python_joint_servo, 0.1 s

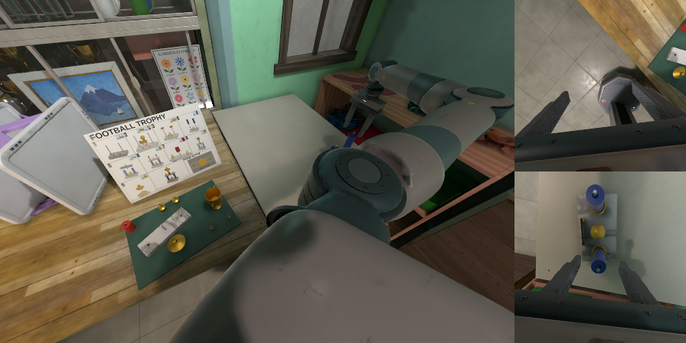R joints 93 117 -97 71 -90 85 -110, 111 -902 208, 0 0 -100, 89 -45 0, 77. L joints 108 72 -83 130 -70 104 -97, 410 364 395, 0 0 -100, 37 -93 0, 128. Torso joints 851. Base. Head -55 50. Camera 96 -65 714, 37 -53 -76, -82 -57 0
right.servo_j([1.616, 2.049, -1.693, 1.236, -1.563, 1.484, -1.918])
right.gripper.move(0.077)
left.servo_j([1.880, 1.250, -1.454, 2.273, -1.222, 1.816, -1.687])
left.gripper.move(0.128)
torso.move(0.851)
base.move(0.000, 0.000, 0.000)
head.move(-0.962, 0.867)

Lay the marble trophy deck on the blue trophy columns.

right.servo_j([1.583, 2.100, -1.631, 1.535, -1.575, 1.520, -1.707])
left.servo_j([1.878, 1.246, -1.447, 2.270, -1.219, 1.820, -1.685])
torso.move(0.850)
